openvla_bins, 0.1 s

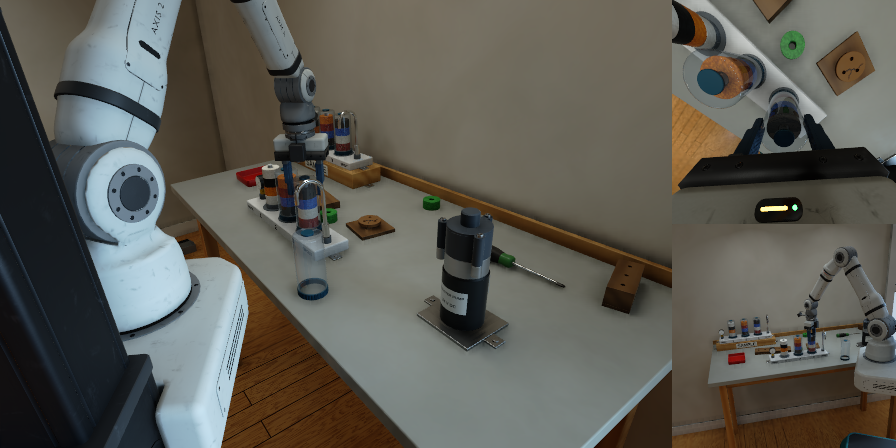R -69 -79 941, 6 90 43, 99 1 -17, 57. Base. Camera 465, -6 -90 -44

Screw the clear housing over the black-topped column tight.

128 128 128 127 120 124 167 128 128 128
